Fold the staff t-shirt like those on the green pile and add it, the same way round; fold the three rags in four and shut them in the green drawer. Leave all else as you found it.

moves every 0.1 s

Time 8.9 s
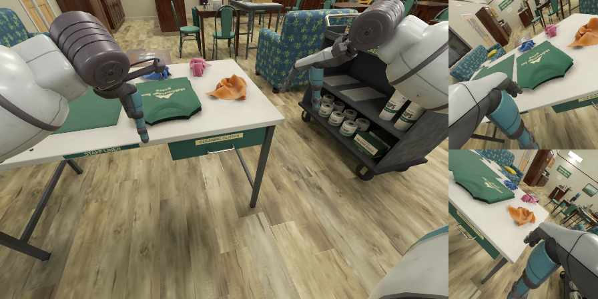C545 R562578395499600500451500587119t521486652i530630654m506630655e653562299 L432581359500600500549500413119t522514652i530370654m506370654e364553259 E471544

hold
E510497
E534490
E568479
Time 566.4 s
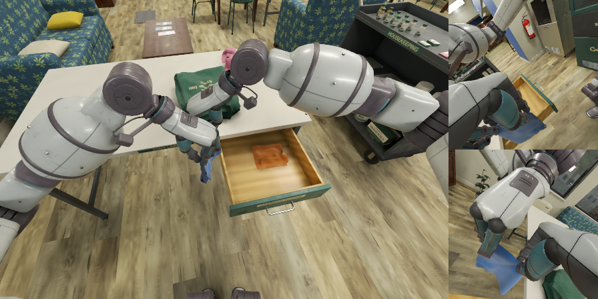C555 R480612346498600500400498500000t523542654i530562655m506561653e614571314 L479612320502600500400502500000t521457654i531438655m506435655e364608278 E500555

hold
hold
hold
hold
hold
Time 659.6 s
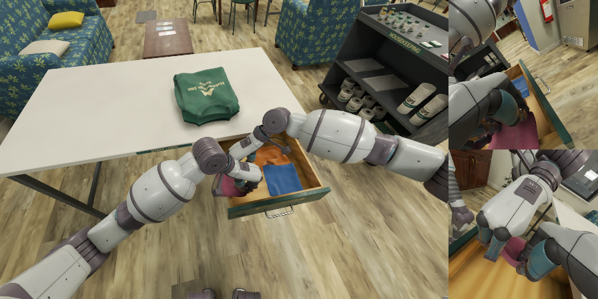C555 R512663342498600495402497480000t522541653i531560654m505559654e629590292 L517663318503600495402502479000t520449653i530438654m505438655e398642261 E500555

R521515505 L521515505
R521516505 L520516504
R520516504 L520515503
R521516504 L520515504
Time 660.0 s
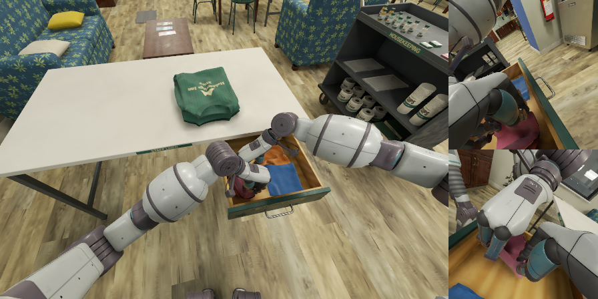C555 R521670344498600495402497480000t522541653i531560654m505559654e632591288 L526670320503600495402502479000t520449653i530438654m505438655e405645262 E500555

R521516504 L521516504
R521515504 L521516505
R520514504 L521514505
R520512504e504498496 L520511504
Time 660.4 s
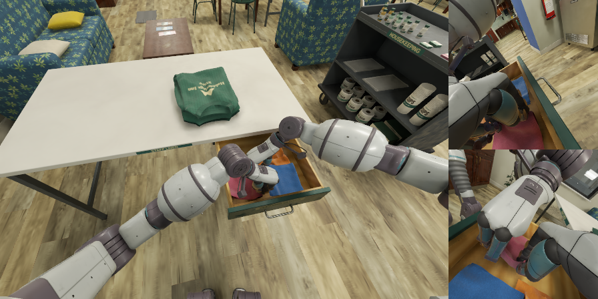C555 R530676345498600495402497480000t522541653i531560654m505559654e634592284 L535676322503600495402502479000t520449653i530438654m505438655e413646264 E500555

R518509504 L518509503
R514505504 L513506503
R509505502 L509504502
R504502501 L505502501
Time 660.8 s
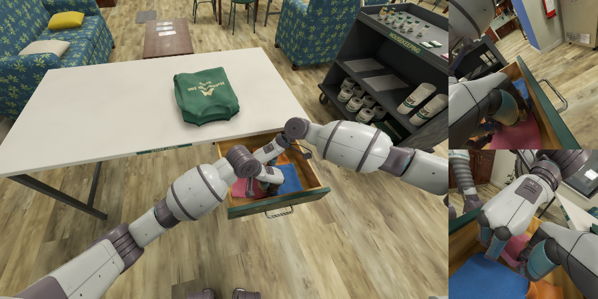C555 R535679347498600495402497480000t522541653i531560654m505559654e635591283 L540679323503600495402502479000t520449653i530438654m505438655e419647265 E500555

hold
hold
hold
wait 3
R500499501 L499499501
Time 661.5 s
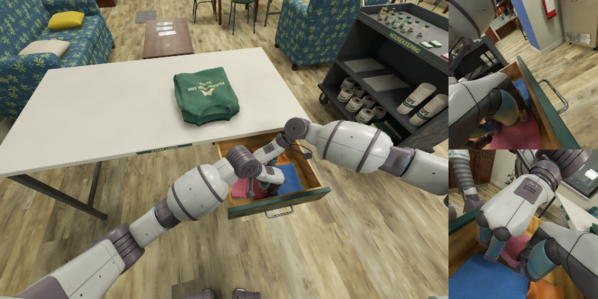C555 R535679347499600495402498480000t522541653i531560654m506559654e636591283 L540679323503600495402502479000t520449653i530438654m505438655e419647265 E500555

hold
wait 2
Rt501517495i499492497m501498498 L501501500t503486495i500508497m501505497
R501501500t500510497i499505501m500506500 Lt502496498i500498500m500498499
R502501500t500502499i499512501m500515501 L502501500t502507500i500494500m500489500
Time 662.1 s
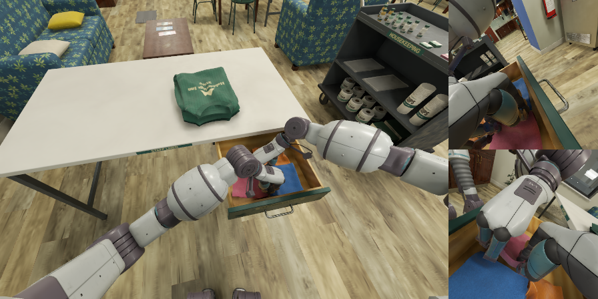C555 R535679347499600495402498480000t522541653i531560654m506560654e636591283 L540679323503600495402502479000t520449653i530437654m506437655e419647265 E500555

R503501500499500500500t500499500i499517502m500516501 L502500501t501512501i500488501m500488500
R502501501t500496501i500515499m500514501 L502500501i500489501m500488500
R502501501i500509499m500506500 L502501500i500492500m500494500
R502501500i500502499m500501500 L502501500t500502500
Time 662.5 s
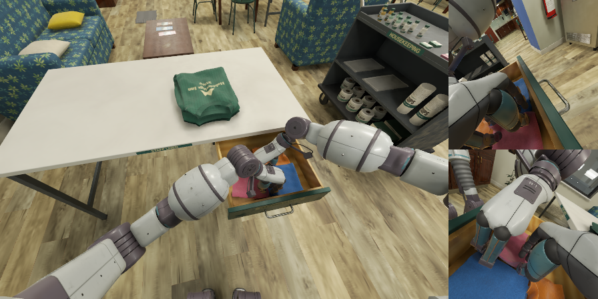C555 R536679347498600494402497480016t521540653i530577655m506577655e636591283 L541679323503600495402502479015t521460654i530425655m505424654e420647265 E500555

R502501500500499499500 L502500500
hold
R500500500500500500500
hold
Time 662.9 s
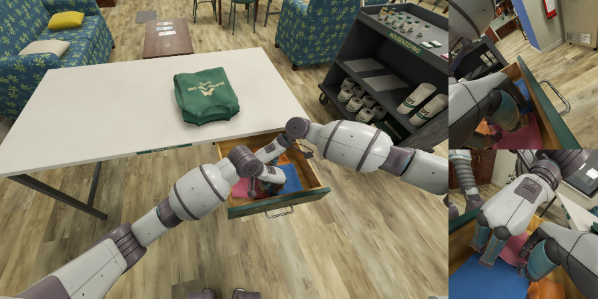C555 R537679347499600494402498479016t521540653i530577654m506576654e636591283 L542679323503600495402502479016t521460653i530424654m505423654e420647265 E500555

hold
R501493501 L500494500
R501485501 L500486500
R500477501 L500478500
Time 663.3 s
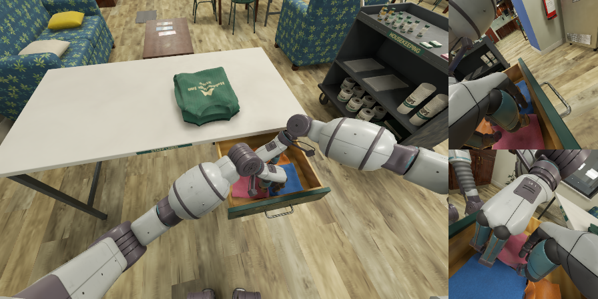C555 R537675347499600494402498479016t521540653i530577654m506576654e636590282 L542675323503600496402502479016t521460653i530424654m505423654e420647266 E500555

R499473500501500500500 L500474499
R499471500e507486501 L499471499
R498471500e506486502 L498471499
R496471501e505488502 L496471499
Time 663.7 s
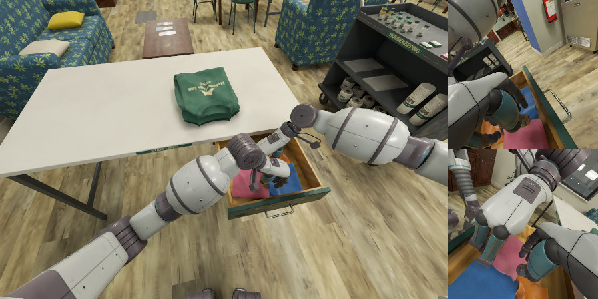C555 R536663348499600495402498479016t521540653i530577654m506576654e639585283 L541663323504600496402503479016t521460653i530424654m505423654e421646270 E500555

R495472501500500501500e504490502 L496472499501500500500
R495474501e503491502 L495475499
R495478501500500500500e502492502 L495478499
R496483501 L496483499
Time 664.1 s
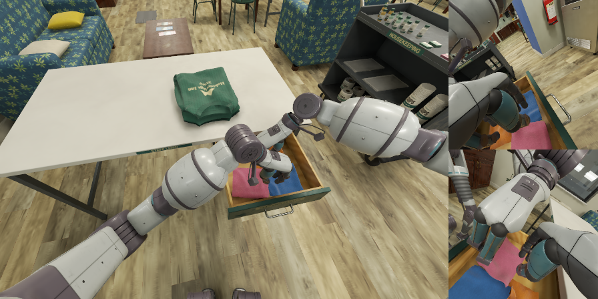C555 R534652348499600496402498479016t521540653i530577654m506576654e640581284 L539653323504600497402503479016t521460653i530424654m505423654e420644274 E500555

R496489500500500500500 L498488499
R498495500 L499494500500500501500
hold
hold
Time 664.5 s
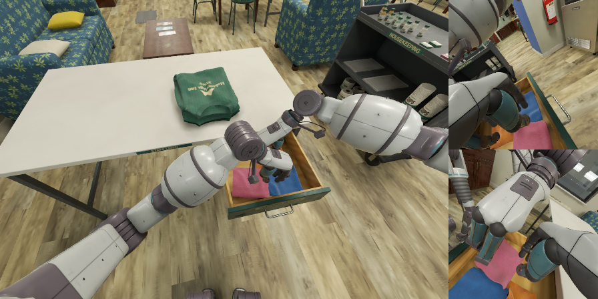C555 R533650348499600496402498479016t521540653i530577654m506576654e640580284 L539650323503600497402502479016t521460653i530424654m505423654e420643275 E500555

hold
R501496501501501500500t500499500i500501500m500501500 L491495500t500502500i500498500m500499500
R503492503501502500500t500495500i500504500m500505500 L481489499500499500500t500505500i500495500m500495500
R505488504501502500500t500493500i500506500m500507500 L472483499501498500500t500507500i500493500m500493500
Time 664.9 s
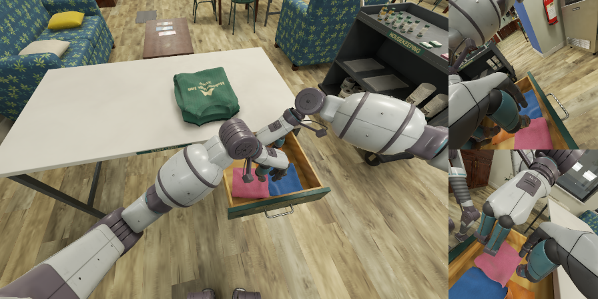C555 R534648349498600497402498481021t521537653i530579654m506579654e641579284 L533647322503600497402502478022t521463653i530421654m505421654e417642275 E500555

R506486504501503499500 L465481499501497501500e477496496
R506485504501503499500i500503500 L461479500501497501500
R506486505501503499500 L460481500500497502500
R507488505502503500500 L459484502500497502500
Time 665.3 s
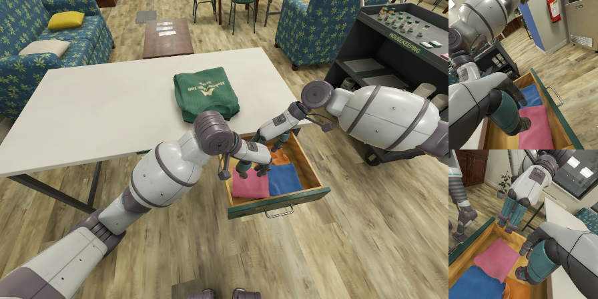C555 R537642351500600499401499485029t521533653i530583654m506583654e643576283 L517638322501600499404501473030t521467653i530417654m505416654e406640273 E500555

R507489504502503500500 L459487503501497501500
R506492503501504500500 L458491503501496501500
R505493502500506501500 L457493503500494500500
R506494502500506501500 L456495504500492499500
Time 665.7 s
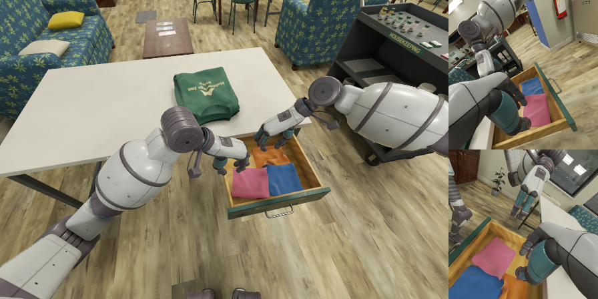C555 R540638352499600500400499492029t521533653i530583654m506583654e646574280 L498634324502600500406502466030t521467653i530417654m505416654e391636268 E500555

R507494503500507501500 L456496504501491499500e466492474
R506495503500507502500 L456497505501491499500e468491473
R506496502500507502500 L456498506500491499500e468489473
R506496502500507502500 L456498507500491499500e468487474
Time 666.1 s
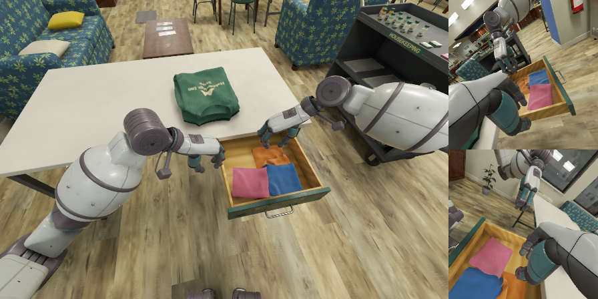C555 R542636353496600500400496503029t521533653i530583654m506583654e648572276 L479633326504600502411504454030t521467653i530417654m505416654e376632256 E500555

R505496502500507502500 L456498507501492499500e469486473
R504497501500507502500 L456498507501492499500
R505497501501506501500 L456498508501491499500
R505498502501506501500 L457499509501491499500
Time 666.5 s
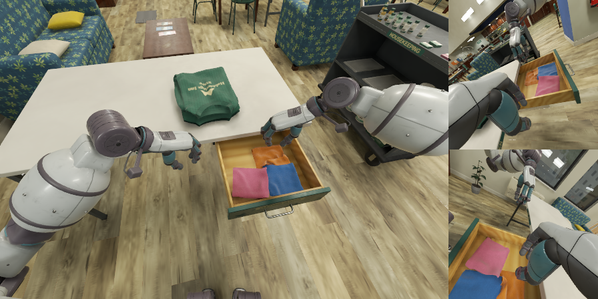C555 R544634354494600502401494512029t521533653i530583654m506583654e651571272 L461632329506600504418507443030t521467653i530417654m505416654e363625244 E500555

R504498501500507502500 L458500510501492499500
R504499501500506502500 L461500509500493500500e481486478
R504499501500505501500 L466500508500493500500e487489481
R503500501500504501500 L475500506501495500500e491492485
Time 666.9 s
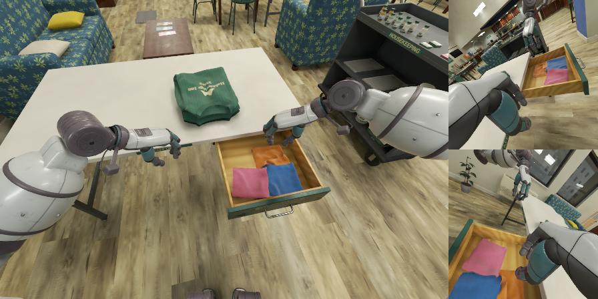C555 R546634355492600502403492521029t521533653i530583654m506583654e653570269 L445632333507600505424508435030t521467653i530417654m505416654e354619234 E500555

R501500500500503501500 L483500504501497500500
L491501502
hold
hold
hold
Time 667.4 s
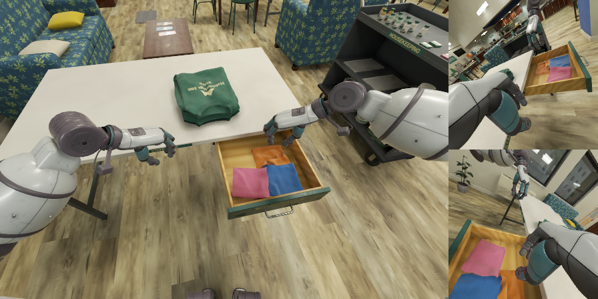C555 R546634354491600502403491523029t521533653i530583654m506583654e653570269 L442632334507600506425509434030t521467653i530417654m505416654e353617231 E500555

R501502501500503500500
R502505502500507500500
R504508503500512499500e504495495
R505510504500515499500
